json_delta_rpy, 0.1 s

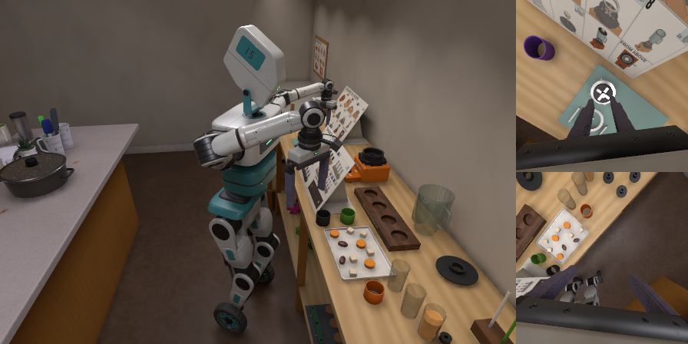R 430 -360 362, 0 0 -100, -42 -91 0, 128. L 182 754 125, 0 0 -100, 96 -27 0, 37. Base. Camera 667 -1151 932, -39 76 -51, 90 44 -2

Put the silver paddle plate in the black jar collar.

{"left": {"position": {"x": 0.7, "y": -0.6, "z": -4.1}}}
